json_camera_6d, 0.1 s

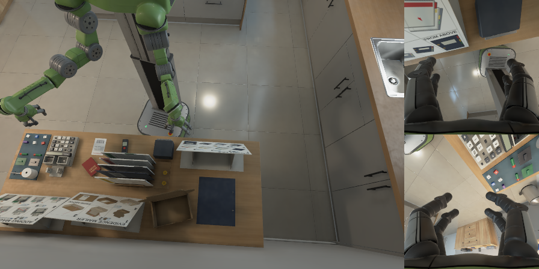R -951 -99 1237, -25 13 96, -65 71 -27, 62, tips 18 -44 147, 18 34 147, -18 34 147, -18 -35 147. L -145 -42 1317, 0 36 93, -95 -28 11, 126, tips 18 74 147, 18 -74 147, -18 -74 147, -18 74 147. Base. Camera 2199, 0 -36 -93
{"right": {"position": [-0.951, -0.099, 1.237], "rotation": [0.714, 0.694, 0.093, -0.652, 0.708, -0.272], "gripper": 0.062, "thumb": [0.018, -0.044, 0.147], "index": [0.018, 0.034, 0.147], "middle": [-0.018, 0.034, 0.147], "ring": [-0.018, -0.035, 0.147]}, "left": {"position": [-0.145, -0.042, 1.317], "rotation": [-0.301, 0.889, -0.346, -0.953, -0.280, 0.111], "gripper": 0.126, "thumb": [0.018, 0.074, 0.147], "index": [0.018, -0.074, 0.147], "middle": [-0.018, -0.074, 0.147], "ring": [-0.018, 0.074, 0.147]}, "base": [0.000, 0.000, 0.000]}

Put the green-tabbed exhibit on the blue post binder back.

{"right": {"position": [-0.951, -0.099, 1.237], "rotation": [0.714, 0.694, 0.094, -0.652, 0.708, -0.271], "gripper": 0.043, "thumb": [0.018, -0.035, 0.147], "index": [0.018, 0.021, 0.147], "middle": [-0.018, 0.021, 0.147], "ring": [-0.018, -0.023, 0.147]}, "left": {"position": [-0.145, -0.042, 1.317], "rotation": [-0.302, 0.888, -0.347, -0.953, -0.281, 0.111], "gripper": 0.126, "thumb": [0.018, 0.074, 0.147], "index": [0.018, -0.074, 0.147], "middle": [-0.018, -0.074, 0.147], "ring": [-0.018, 0.074, 0.147]}, "base": [0.000, 0.000, 0.000]}
